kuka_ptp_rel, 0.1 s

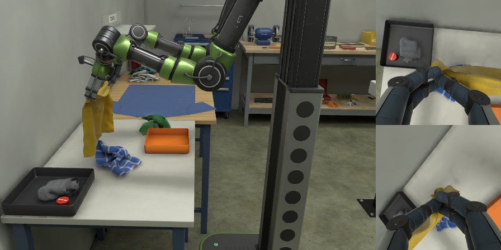R joints -7 10 102 26 -59 132, 649 -117 321, 40 0 -92, -64 -72 -28, 0, tips 0 -5 145, 12 4 146, -12 5 147. L joints -5 18 94 38 -87 92, 649 104 321, 40 0 -92, -2 -100 -1, 0, tips 0 3 143, 12 -5 145, -12 -3 147. Torso joints 839. Base. Camera 300 1297 686, 0 -93 -37, -100 -1 1

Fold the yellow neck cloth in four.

R: PTP_REL {A1 -0.95, A2 -0.09, A3 2.46, A4 -1.13, A5 -1.63, A6 1.45}
R: GRIP(0.3)
L: PTP_REL {A1 0.79, A2 -0.56, A3 3.19, A4 0.36, A5 -1.41, A6 1.64}
